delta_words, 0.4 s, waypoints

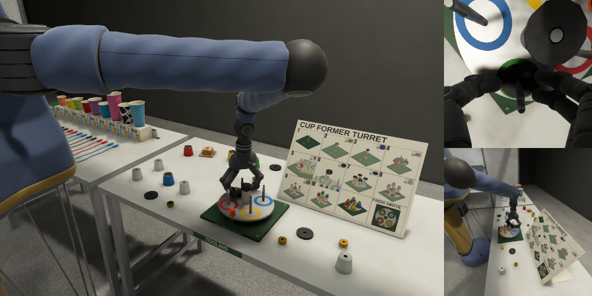R 69 661 1067, -2 100 -3, -92 -3 -39, 45, tips 0 -35 159, 15 33 160, -15 32 159. Base. Camera 710, -1 40 91, 100 2 0

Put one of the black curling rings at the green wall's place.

R down 1 tipaway 0 open 6t500497505i500503503m500503503 B500500500
